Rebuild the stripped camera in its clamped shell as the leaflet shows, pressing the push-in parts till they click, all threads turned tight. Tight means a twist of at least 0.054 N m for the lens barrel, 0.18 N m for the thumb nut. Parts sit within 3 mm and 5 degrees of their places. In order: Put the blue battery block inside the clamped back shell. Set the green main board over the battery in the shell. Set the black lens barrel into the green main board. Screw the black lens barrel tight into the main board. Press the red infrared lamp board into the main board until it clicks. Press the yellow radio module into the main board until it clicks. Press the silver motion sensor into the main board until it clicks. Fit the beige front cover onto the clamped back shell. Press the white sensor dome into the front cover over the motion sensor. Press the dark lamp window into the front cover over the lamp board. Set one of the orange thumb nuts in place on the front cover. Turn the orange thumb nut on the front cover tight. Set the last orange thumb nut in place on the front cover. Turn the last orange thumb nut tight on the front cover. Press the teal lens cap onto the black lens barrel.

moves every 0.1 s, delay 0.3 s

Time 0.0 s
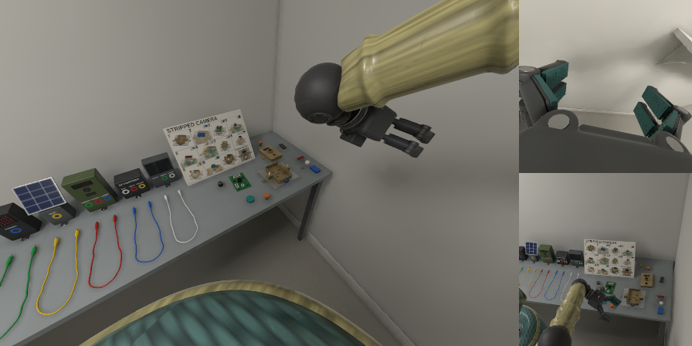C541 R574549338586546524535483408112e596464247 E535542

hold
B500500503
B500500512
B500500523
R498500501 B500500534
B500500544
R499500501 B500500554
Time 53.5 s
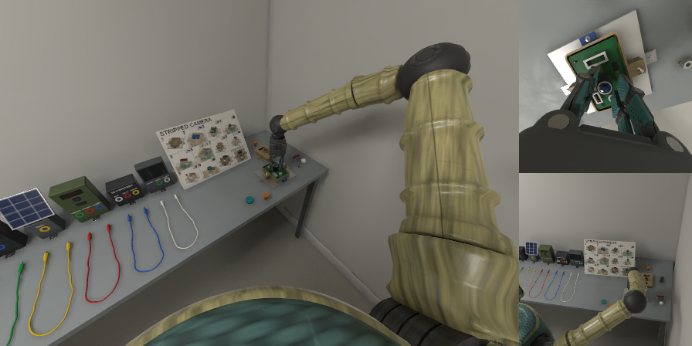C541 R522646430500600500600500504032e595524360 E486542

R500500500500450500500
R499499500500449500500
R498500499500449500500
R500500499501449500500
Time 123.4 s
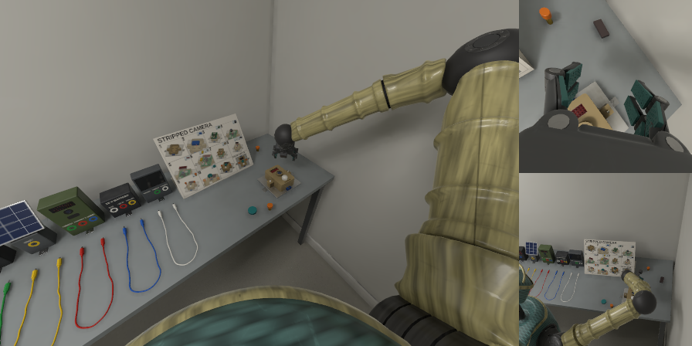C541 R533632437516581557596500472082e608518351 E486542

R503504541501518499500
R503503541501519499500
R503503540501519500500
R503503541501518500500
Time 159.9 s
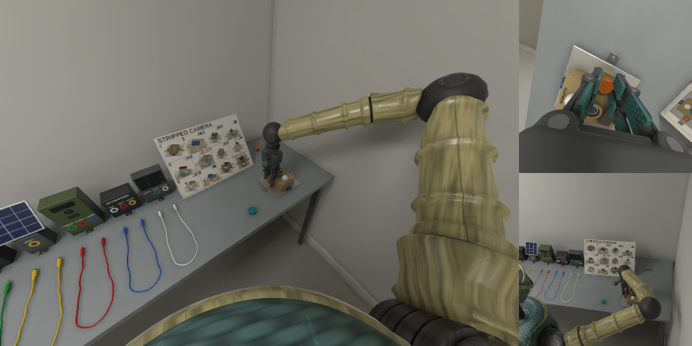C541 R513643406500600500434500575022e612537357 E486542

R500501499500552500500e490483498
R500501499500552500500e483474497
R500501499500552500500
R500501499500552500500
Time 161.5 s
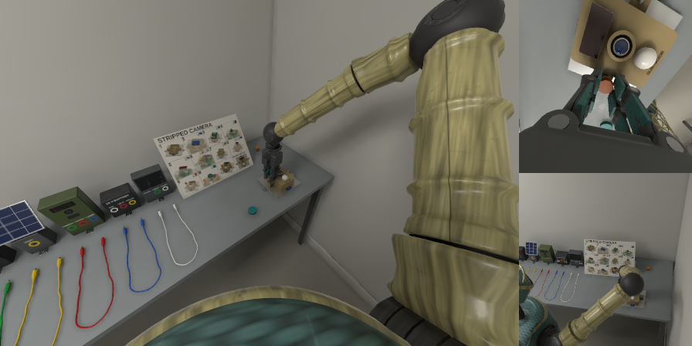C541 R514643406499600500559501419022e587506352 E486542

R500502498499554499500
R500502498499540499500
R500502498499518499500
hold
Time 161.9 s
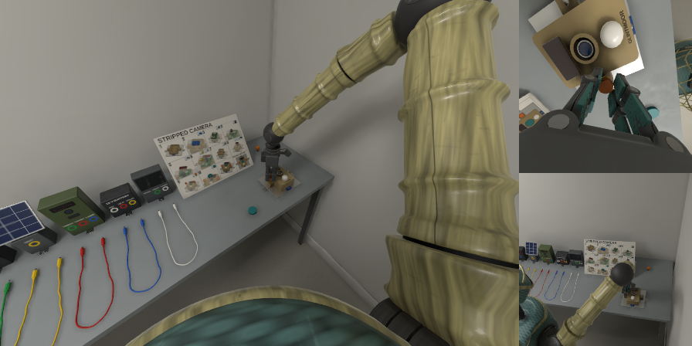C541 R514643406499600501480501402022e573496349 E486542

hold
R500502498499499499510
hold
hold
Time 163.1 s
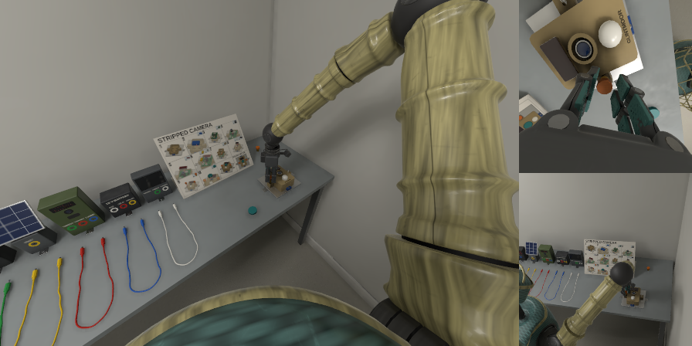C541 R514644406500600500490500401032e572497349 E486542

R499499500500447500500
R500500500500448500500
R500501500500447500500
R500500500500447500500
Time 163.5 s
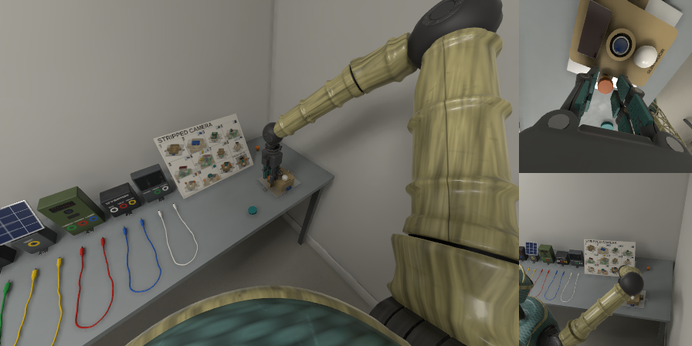C541 R514643406500600500573500432032e586506352 E486542

R500500500500447501500
R500500499500448501500
R500500499500447500500
R499500500500447500500
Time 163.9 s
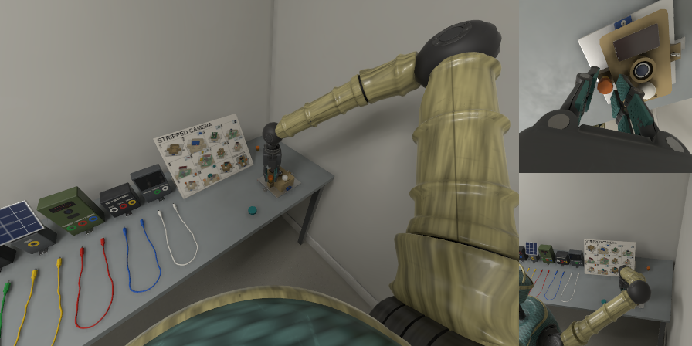C541 R514643406500600500600500506032e596515354 E486542

R499500500500449500500
R499500500500449500500
R500500500500449500500
R500500500500449500500
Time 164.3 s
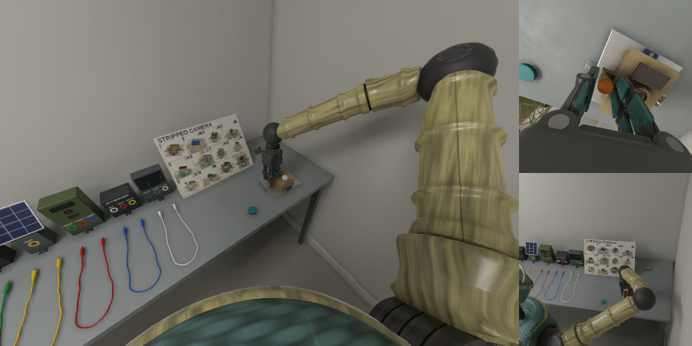C541 R514643406500600500565500576032e603523356 E486542

R499500500500450500500
R500500499500449500500
R500501499500450500500
R499500500500450500500
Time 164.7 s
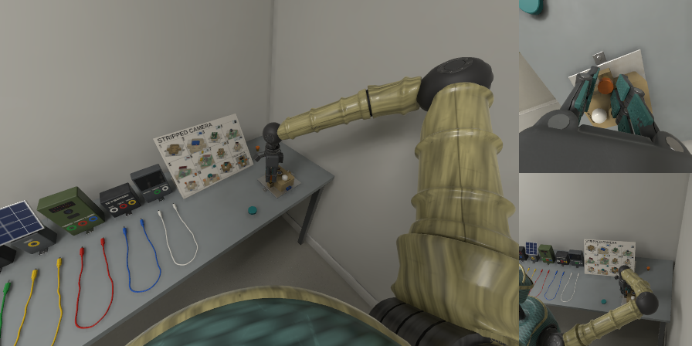C541 R514644406500600500493500600032e607529356 E486542

R500500500500449500500
R499500500500449500500
R500500500500450500500
R500500500500450500500
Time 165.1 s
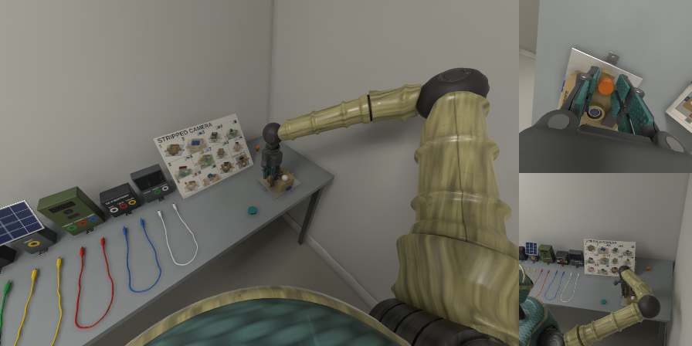C541 R514644406500600500425500566032e610534357 E486542

R500500499500449500500
R499500499500449500500
R499500500500459500500
R500500500500479500500
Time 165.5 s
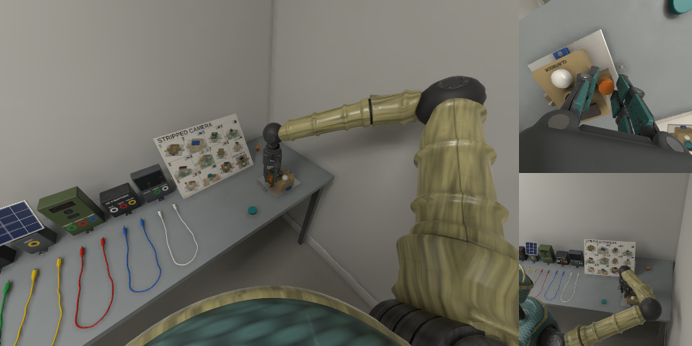C541 R514644406500600500400500495032e613538357 E486542

hold
hold
hold
R499500500501500500484
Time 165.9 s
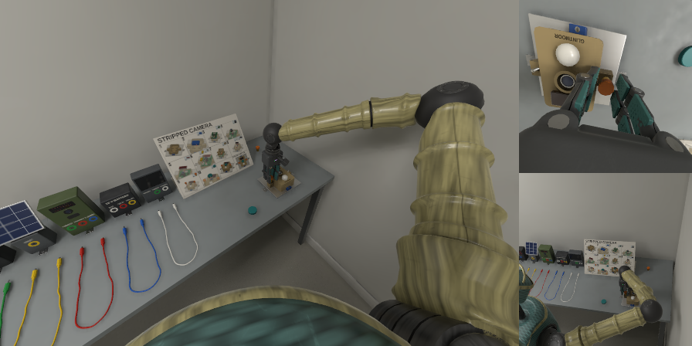C541 R514644406500600499414500450032e614541357 E486542

hold
hold
hold
R500499500500510500500
R500499500499531500492
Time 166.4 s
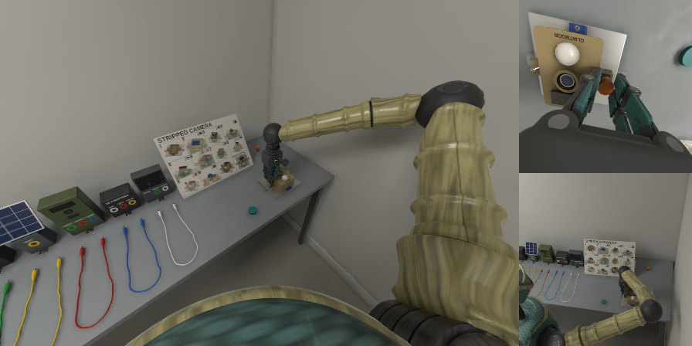C541 R513644406500600500414500450023e614541357 E486542

R500499500499547500500
R500499500500551500500
R500499500500551500500
R500499500500551500500
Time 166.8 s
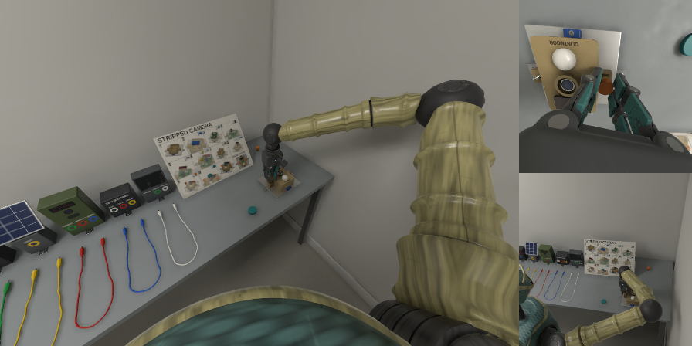C541 R513644406500600500408500461022e613540357 E486542

R500499500500551500500
R500500500500551500500
R500500499500551500500
R500500499500552500500
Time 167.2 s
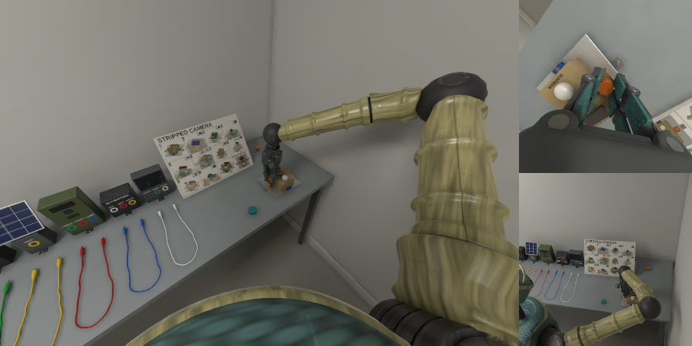C541 R513644406500600500411500545022e611536357 E486542

R500500499500552500500
R500500499500551500500
R500500499500551500500
R500500499500551500500
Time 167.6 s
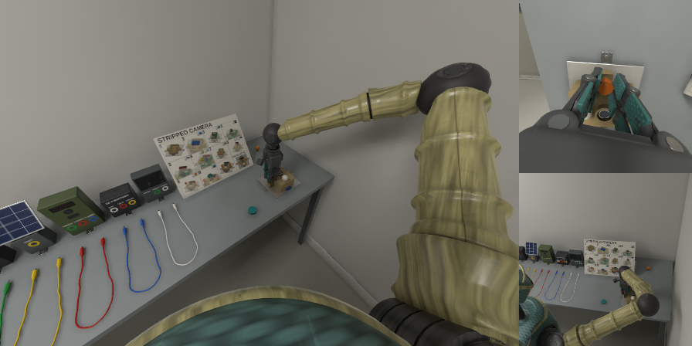C541 R513644406500600500470500595022e609531357 E486542

R500500499499552500500
R500500499499551500500
R500500499500551500500
R500500499500553500500
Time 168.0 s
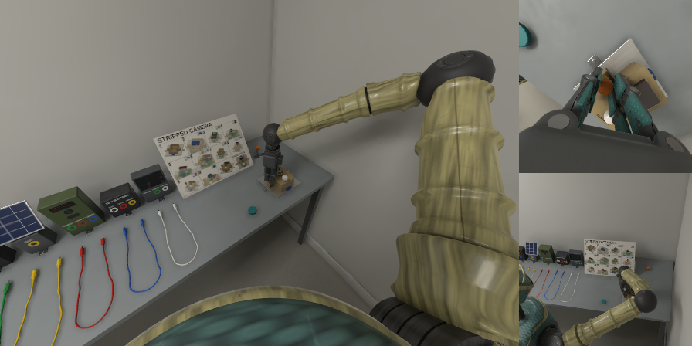C541 R513644406500600500546500589022e605526356 E486542

R500500499499554500500
R500500499499554500500
R500500499499554499500
R500500499500554499500
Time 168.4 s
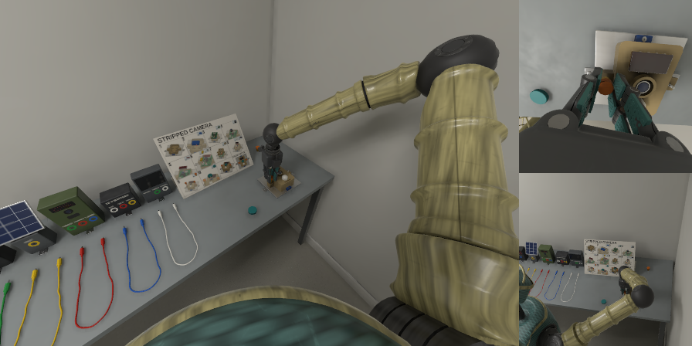C541 R513644406500600500592500540022e600519355 E486542

R500501499500553499500
R500501499499554499500e471477495
R500501498499554499500
R500501498499554499500
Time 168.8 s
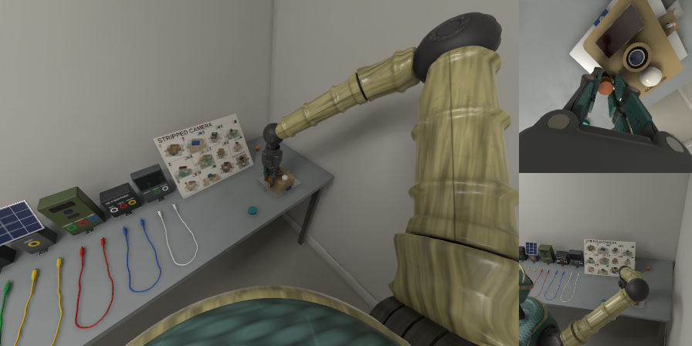C541 R513644406499600500587501450022e592511354 E486542

R500501498499554499500
R500501498499553499500
R500501498499553499500
R500501498499540499500
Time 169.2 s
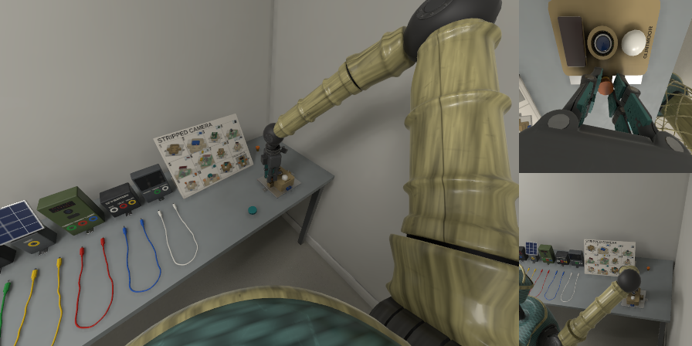C541 R514644406499600500522501402022e580502351 E486542

R500501498499518499500
hold
hold
R500501498499499499510
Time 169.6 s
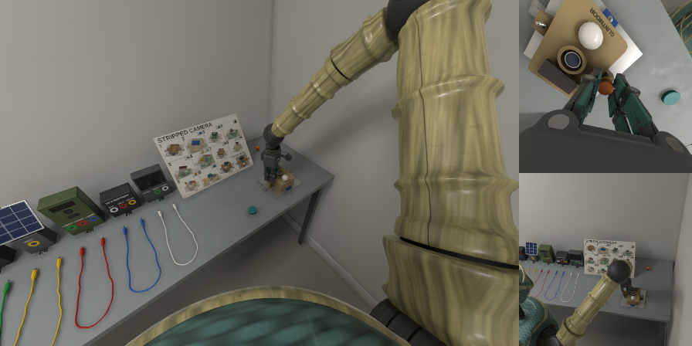C541 R514644406499600501451500413022e567494348 E486542

hold
hold
hold
R500500500500494500500
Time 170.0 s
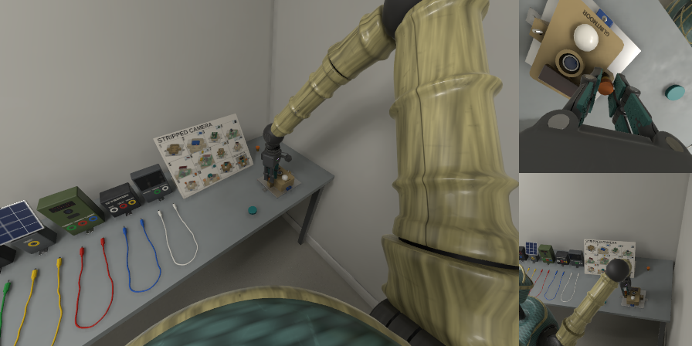C541 R514644406499600501447500415022e565494348 E486542

R499500500500474500500
R499500500500455500500
R501500500500447500500
R501500500500446501500
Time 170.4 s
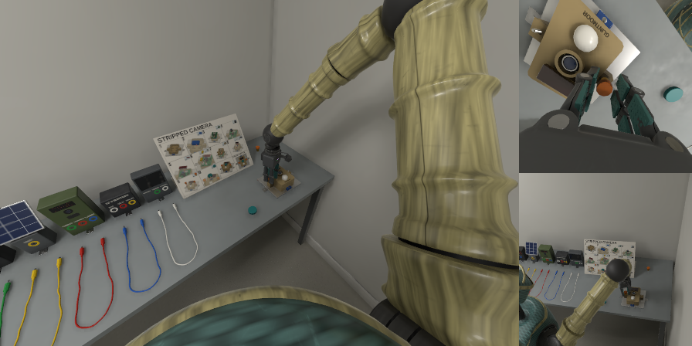C541 R514644406500600500451500413032e566494348 E486542

R500500500500447501500e531520507
R499500500500446500500
R499500500500445500500
R500500500500446500500
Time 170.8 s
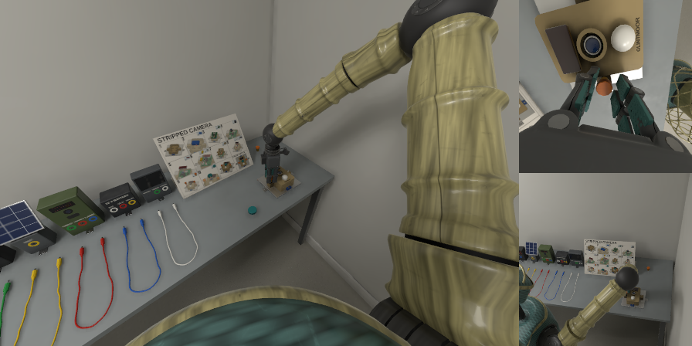C541 R514644406500600500523500403032e581502351 E486542

R500500500500446500500
R499500500500446501500
R499499500500447501500
R500499500500448500500
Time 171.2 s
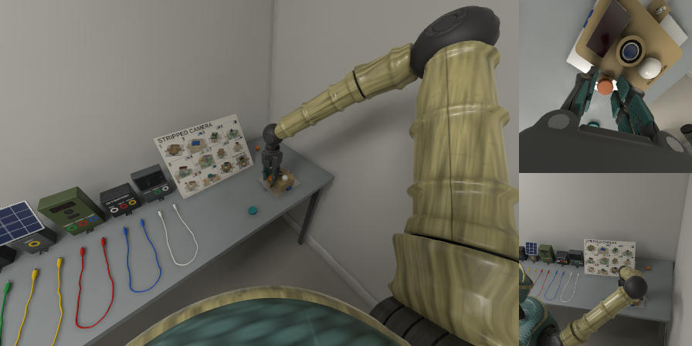C541 R514645406500600500582500443032e592512354 E486542

R500500500500449500500
R499500500500448500500
R500500500500448500500
R500500499500449500500
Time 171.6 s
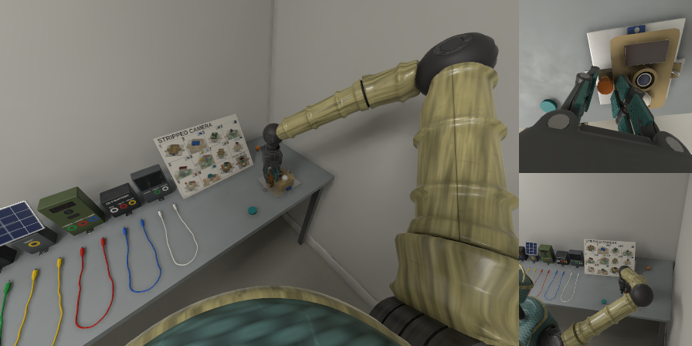C541 R514644406500600500595500531032e600520356 E486542

R499500500500449500500
R499500499500448500500
R499499500500448500500
R500500500500449500500
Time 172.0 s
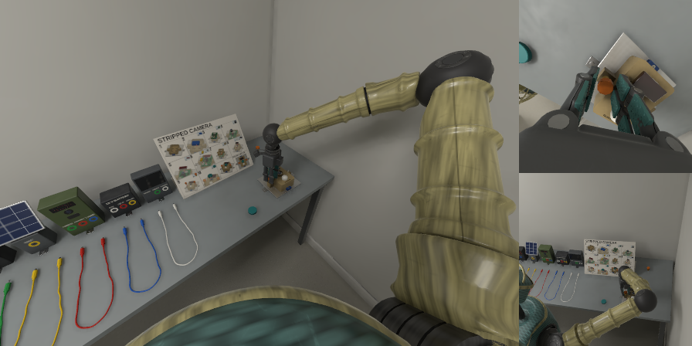C541 R514645406500600500545500589032e606527356 E486542

R500500500500449500500
R500500500500448500500
R500500499500448500500
R499499500500448500500
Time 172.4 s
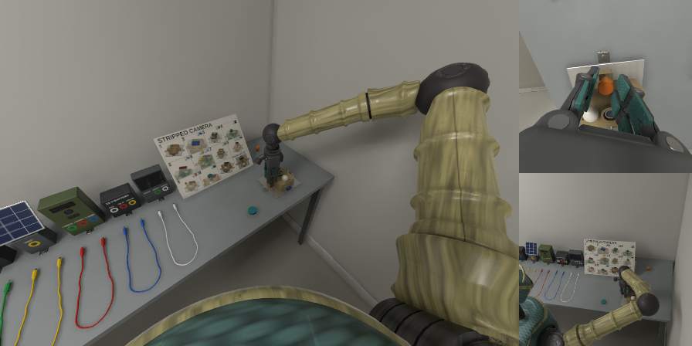C541 R514645406500600500468500595032e609532357 E486542

R500500500500448500500
R500500500500449500500
R500500499500449500500
R499499499500448500500
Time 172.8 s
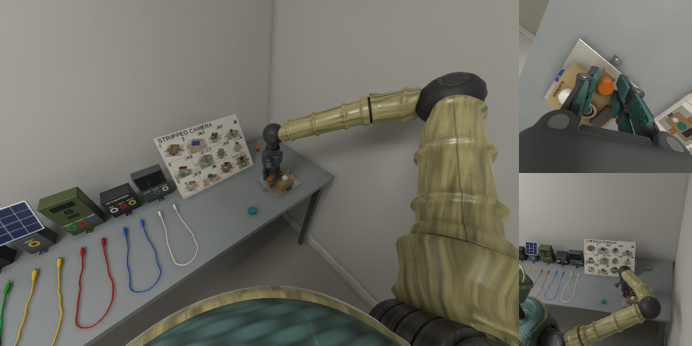C541 R513645406500600500410500544032e612537357 E486542

R499500500500455500500
R500500500500474500500
hold
hold
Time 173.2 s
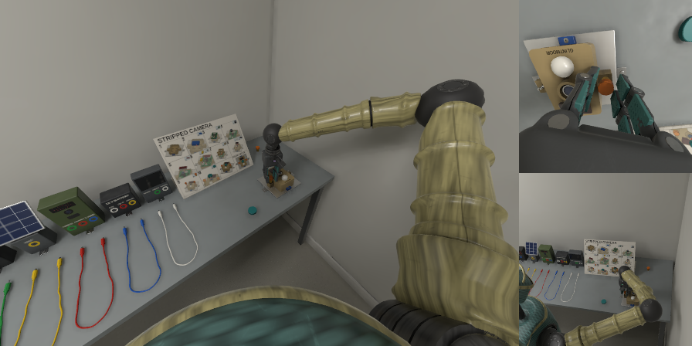C541 R514645406500600500403500476032e614540357 E486542

R499499500500500500484
R499500500
hold
hold
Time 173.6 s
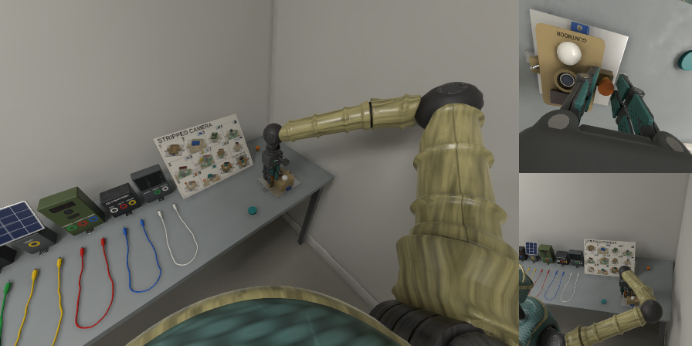C541 R514645406500600500416500446032e614542357 E486542

R500500500500501500500
R500500500500516500492
R500500500500537500500
R500500500500549499500
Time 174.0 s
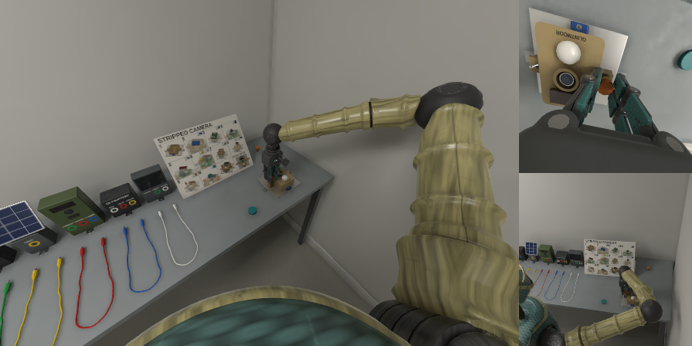C541 R513645406500600500416499446022e614542357 E486542

R500500500500551499500
R500500500500552500500
R500500500500552500500
R500500500500551500500
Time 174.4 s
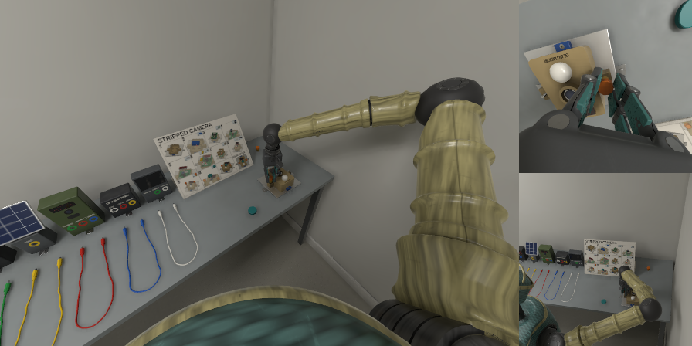C541 R513645406500600500401500490022e613539357 E486542

R500500500500551500500e496493499
R500500500500552500500
R500500500500551500500
R500500499500551500500
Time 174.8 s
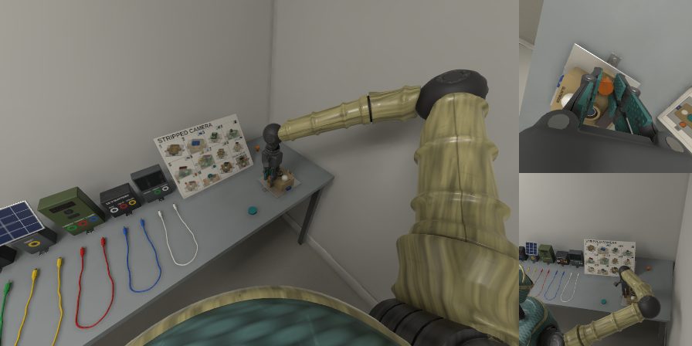C541 R513645406500600500423500564022e611535357 E486542

R500501499500552500500
R500501499500552500500
R500501499499552500500
R500501499499552500500
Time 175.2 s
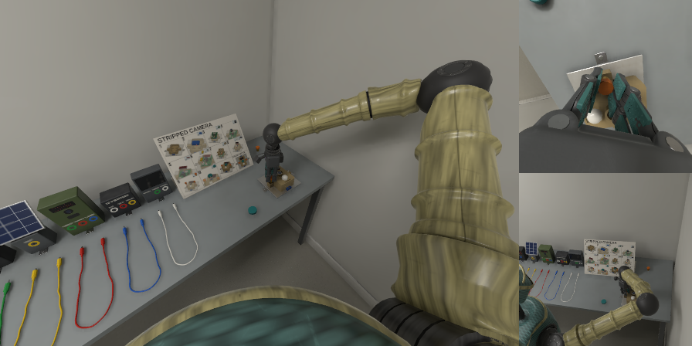C541 R513644406500600500501500600022e608531357 E486542

R500501499499551500500
R500501499500551500500
R500501499500551499500
R500501499499552499500
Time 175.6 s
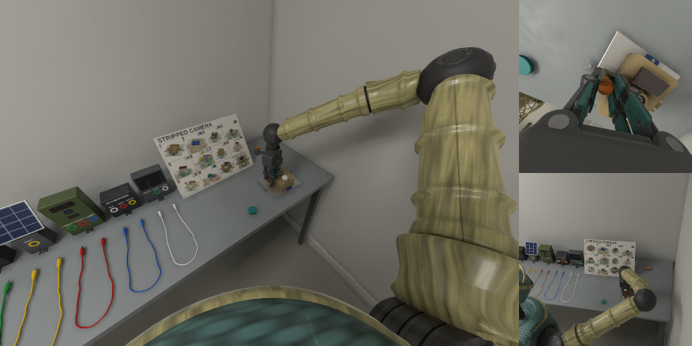C541 R513644406500600500564500576022e604525356 E486542

R500501499499553500500
R500501499500553500500
R500501499500554500500
R500501499499555499500
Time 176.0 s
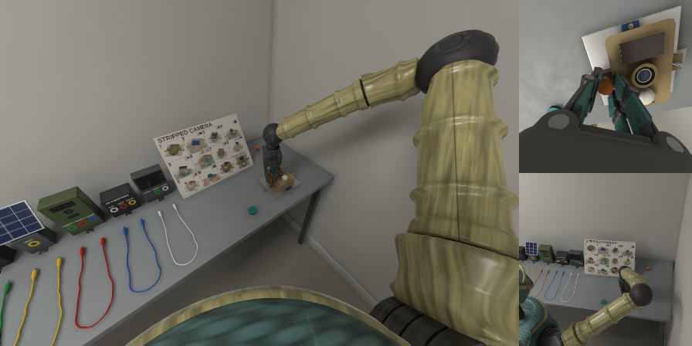C541 R513644406500600500600500498022e599518355 E486542

R500501499499554499500
R500501498499554499500e469477495
R500502498499554499500
R500502498499554499500
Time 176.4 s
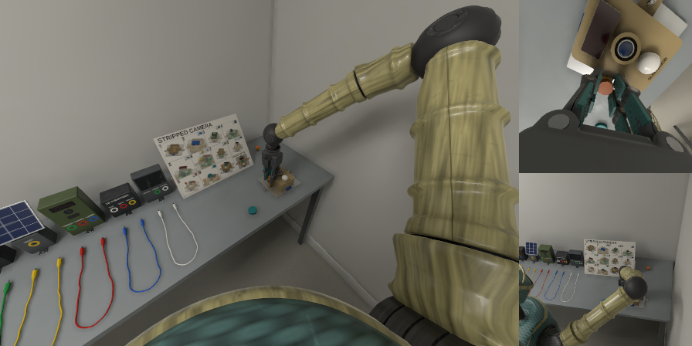C541 R513644406499600500566501425022e591510354 E486542

R500502498499555499500
R500502498499552499500
R500502498499536499500
hold
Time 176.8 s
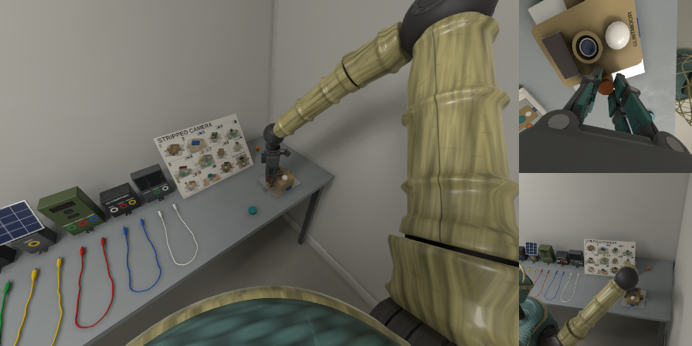C541 R514644406499600500490500401022e578501351 E486542

R500502498499502499500
hold
R500502498499500499510
hold
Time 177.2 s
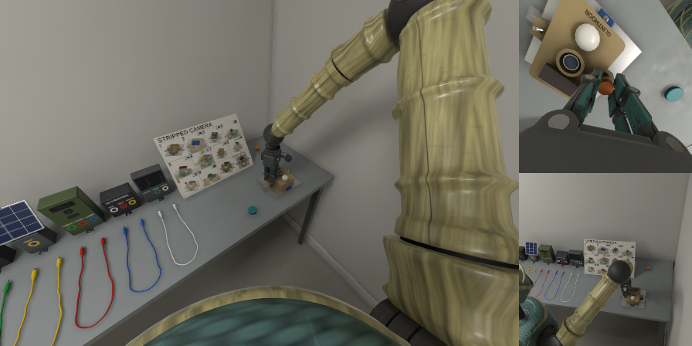C541 R514644406499600501449500414022e568495349 E486542

hold
R500501500500499500500
R500501500500498500500
R500501500500482500500
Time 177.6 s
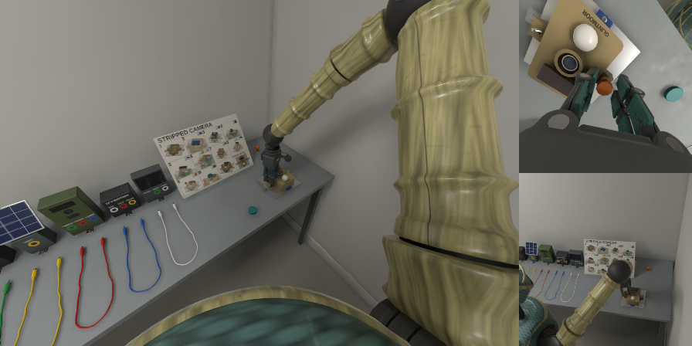C541 R514644406500600500449500414032e568495349 E486542

R499501500500461500500
R500501500500450500500
R500501500500449500500
R499501500500448500500
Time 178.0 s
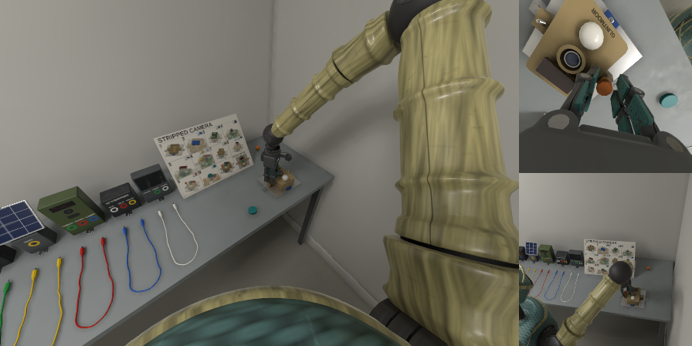C541 R514644406500600500467500406032e570496349 E486542

R498501500499448500500
R499501500499449500500
R500501500500449501500
R500501500500449501500
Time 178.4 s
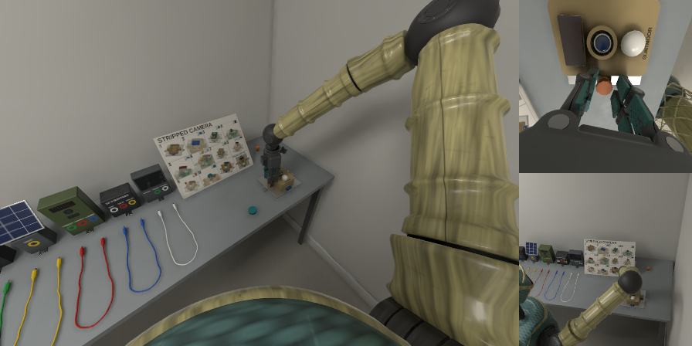C541 R514644406500600500543500410032e584504352 E486542

R499500500500449500500
R499500500500449500500
R500500500500449500500
R500500500500450500500
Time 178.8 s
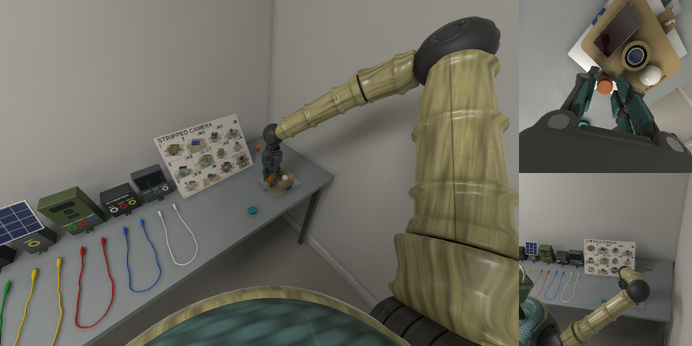C541 R514644406500600500591500458032e595514354 E486542

R499500500500449500500
R499500500500449500500
R499500500500449500500
R500500500500449500500
